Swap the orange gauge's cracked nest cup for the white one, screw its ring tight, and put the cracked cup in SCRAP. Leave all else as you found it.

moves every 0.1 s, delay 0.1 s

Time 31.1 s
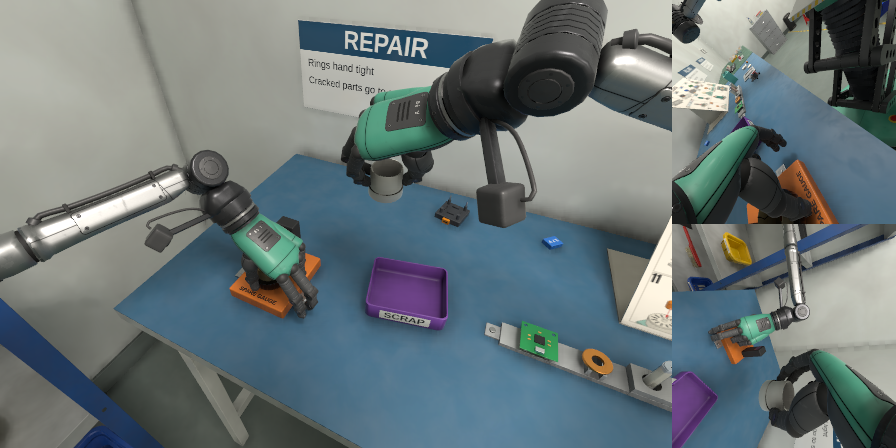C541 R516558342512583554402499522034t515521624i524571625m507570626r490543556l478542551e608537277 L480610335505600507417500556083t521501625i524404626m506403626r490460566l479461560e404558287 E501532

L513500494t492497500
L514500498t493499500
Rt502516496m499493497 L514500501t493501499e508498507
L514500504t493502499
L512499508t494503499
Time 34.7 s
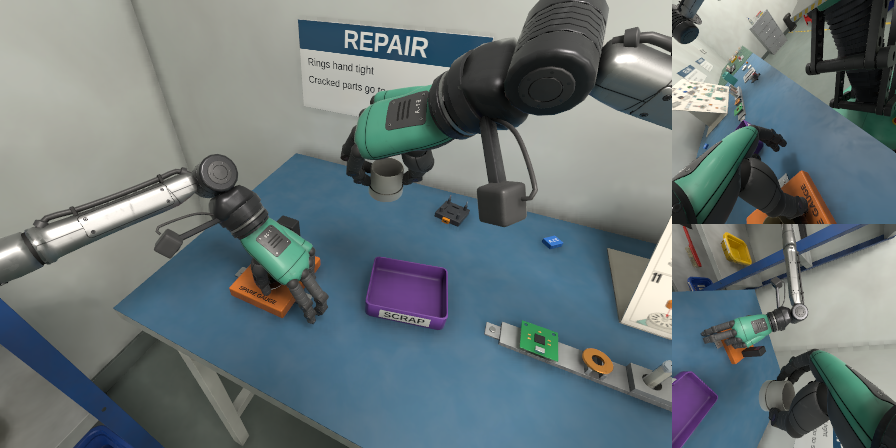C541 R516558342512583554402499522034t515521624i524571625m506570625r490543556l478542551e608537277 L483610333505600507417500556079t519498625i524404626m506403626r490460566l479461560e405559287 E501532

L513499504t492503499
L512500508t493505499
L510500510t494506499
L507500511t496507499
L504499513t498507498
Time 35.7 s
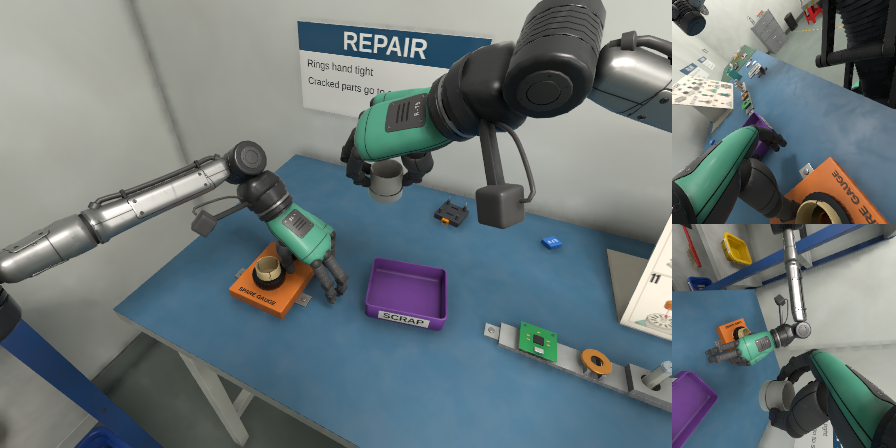C541 R516559342512583554402499522034t515521624i524571625m506570625r490543556l478542551e608537277 L491610343505600507417500556081t508499624i524404626m506403626r490460566l479461560e416558293 E501532

L485500508t508511499
L484500504t510508499
L484500500t512505500
L484500497t514501501
L485500494t514498502
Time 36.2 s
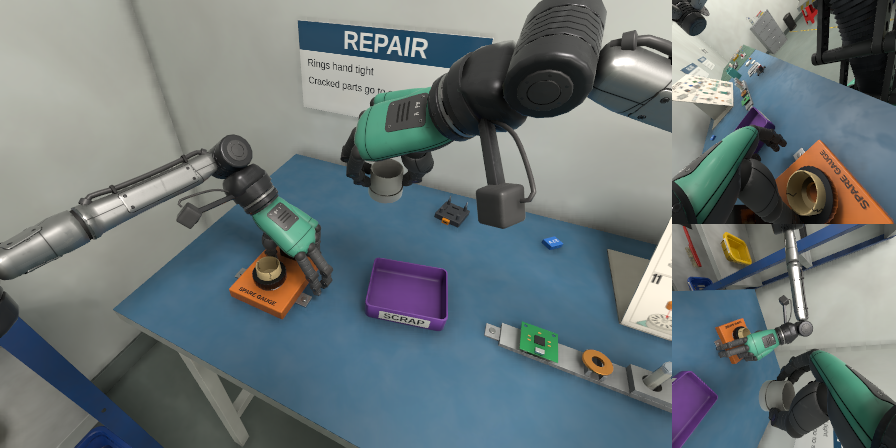C541 R516559342512583554402499522034t515521624i524571625m506570625r490543556l478542551e608537277 L485610347505600507418500557093t508511622i524404626m506403626r490460566l479461560e415558293 E501532

L487500490t514495502
L488500488t512491502
L487500495t509488502
L486500504500498500500t504488502
L489499506501493499500t500491501
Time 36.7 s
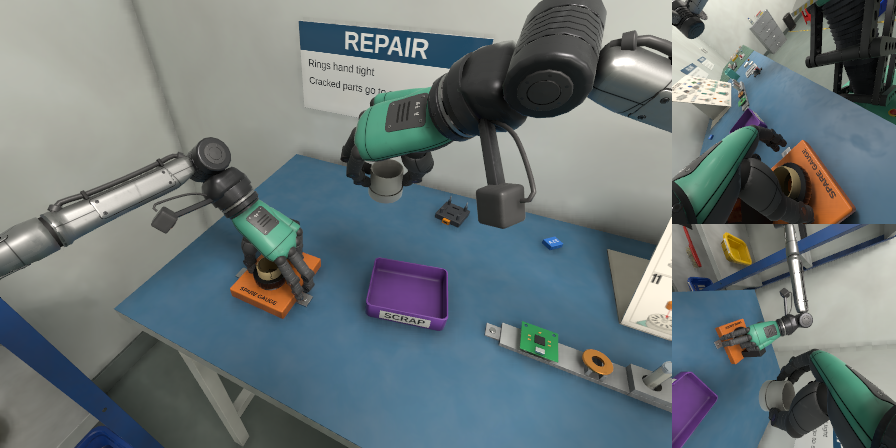C541 R516558342512583554402499522034t515521624i524571625m506570625r490543556l478542551e608537277 L477610345505600507417500556087t523505624i524404626m506403626r490460566l479461560e410558290 E501532

L494498503503487499500t494498501e483497490
L496498500504484499500t492501500e479497488
L497497500504483499500e480498487
L497498500503484498500t496502500
L498498500503486498500
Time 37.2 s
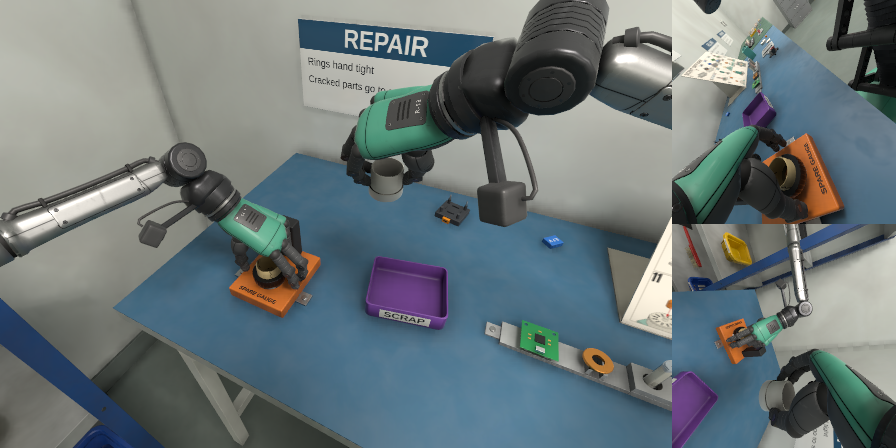C541 R516558342512583554402499522034t515521624i524571625m506570625r490543556l478542551e608537277 L474609347504599514406499533084t516502624i524404626m506403626r490460566l479461560e401557285 E501532

L499499500502491499500
hold
hold
hold
Lt500496500i500504500m500505500
Lt500490500i500509500m500510500
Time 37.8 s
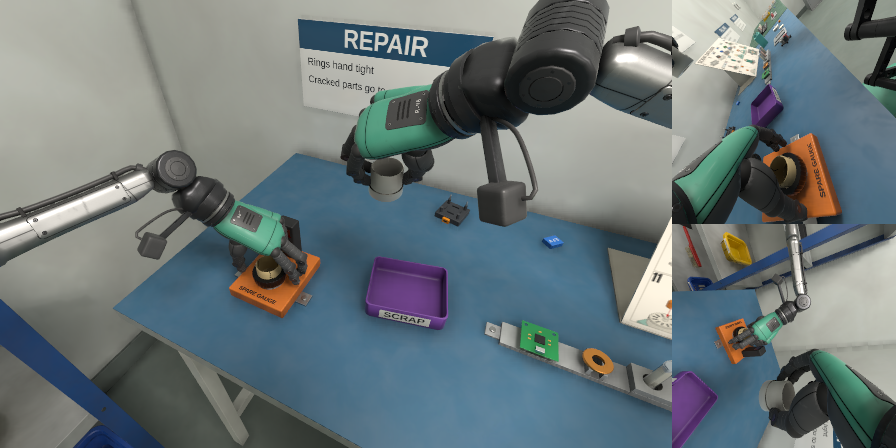C541 R516558342512583554402499522034t515521624i524571625m506570625r490543556l478542551e608537277 L474608347504599517403500523085t515503625i524404626m506403626r490460566l479461560e397557282 E501532

Lt500490500i500510500m500511500
Lt500490499i500510499m500511499
Lt500491500i500510500m500512500
Lt500490500i500511500m500512500
Lt500489500i500512500
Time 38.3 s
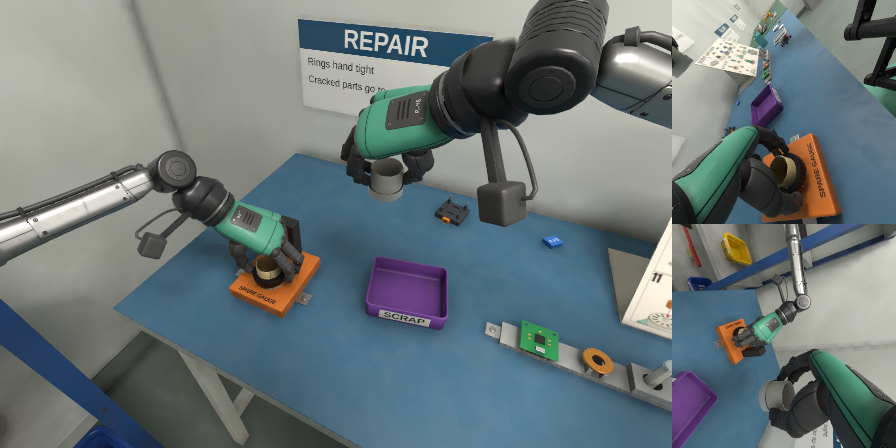C541 R516558342512583554402499522034t515521624i524571625m506570625r490543556l478542551e608537277 L474608347504599517403500523055t515489625i524419626m506419626r490460566l479461560e397557282 E501532

Lt500497500i500500499m500502499
Lt500490499i499501499m500505498r500500498l500499498
Lt501482497i499505499m500508497r500500497l501500497
Lt501482497i499507499m500509497l501499497
L500498499t501481497i499510499m500512497r500500497l501499497
L500497499m500513497r500500497
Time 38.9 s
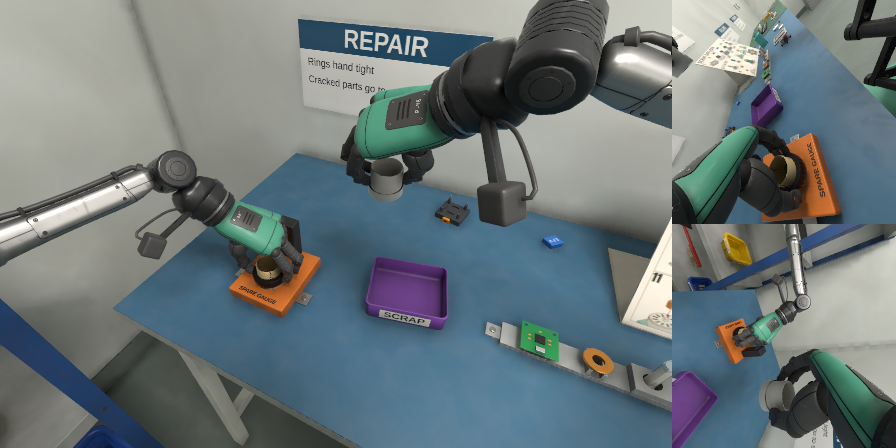C541 R516558342512583554402499522034t515521624i524571625m506570625r490543556l478542551e608537277 L474608347504599517403500523051t515487624i524421625m506420625r490460564l479461557e397557282 E501532

L500496500t501481497r500500497l500500498
L500496500r500500497l500500498
L500495499
Lr500499497l500499498
hold
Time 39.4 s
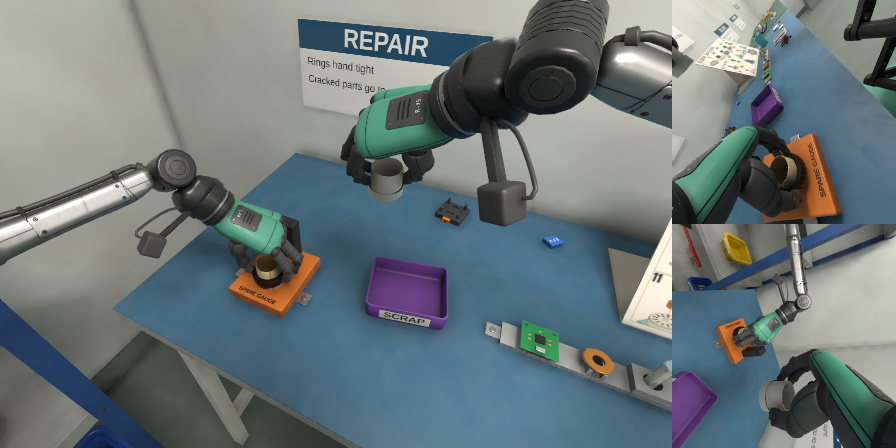C541 R516558342512583554402499522034t515521624i524571625m506570625r490543556l478542551e608537277 L474608347504599517403500523051t515487624i523421625m506420625r490460560l479460554e397556281 E501532

hold
L500499499r499499498l500499498
hold
hold
Lt500481497r500498499
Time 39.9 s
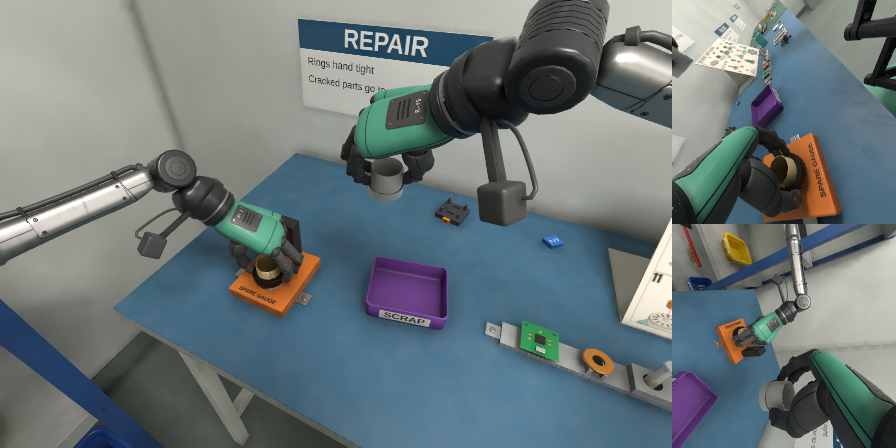C541 R516558342512583554402499522034t515521624i524571625m506570625r490543556l478542551e608537277 L474608347504598517403500523051t515487624i523422625m506421625r490458556l478458551e397557282 E501532

L500499499
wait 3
Lt500486498i500507499m500509498
Lt500496500i500502500m500503500
Lt500501500i500499500m500499500
Lt500501500i500498500m500498500
Lt500501500i500498500m500498500
Lt500502500i500497500m500498500
L500500500t500506500i500494500m500495500r500501502l500501501
Rt501516497i498490498m501493498 Lt500508500i500490500m500491500r500502504l500502504
Li500492500r500504505l501503504
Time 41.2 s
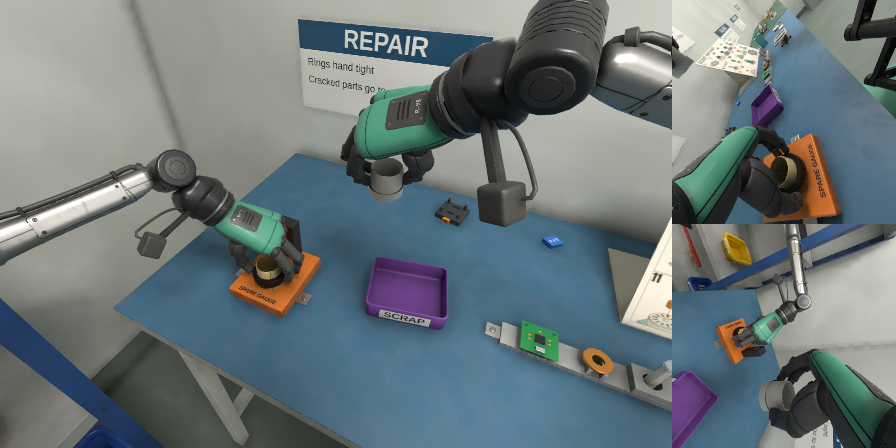C541 R516558342512583554402499522034t515521624i524571625m506570625r490543556l478542551e608537277 L474608347504598517403500523059t515491624i524417625m506417626r490457556l478458551e397557282 E501532

Lr500502506l501501505
Lt500501500r500500504
Lr500499503l500500502
L500499500500502500500r500500502l500500502
L500498500500508500500r500500502
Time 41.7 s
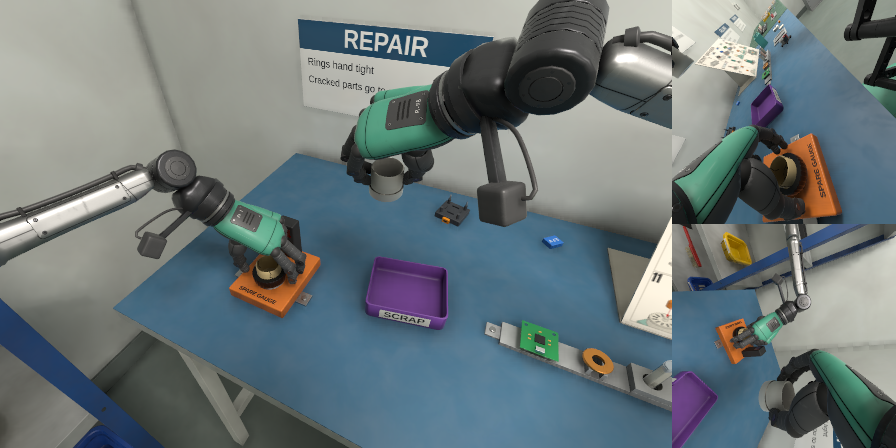C541 R516558342512583554402499522034t515521624i523570625m507570625r490543556l478542551e608537277 L474608347504599517403500523073t515497624i524409625m506409626r490459563l479460557e397557282 E501532

L499497500500514500500r500500502l500500502
L499498500500517500500
L499500500500517500500
L500501499500517500500
L500501499500518500500
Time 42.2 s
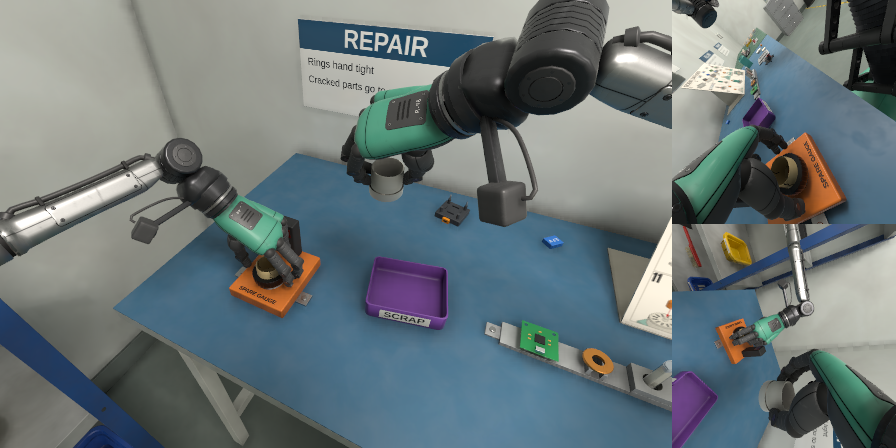C541 R516558342512583554402499522034t515521624i523570625m507570625r490543556l478542551e608537277 L474608347508598515411500546073t515497624i524409625m506409626r490459566l478461559e402557285 E501532

L500501500500518500500
L500501500500518500500
L500501500500517500500
L500500500500515500500e513495509
L500500500500509501500
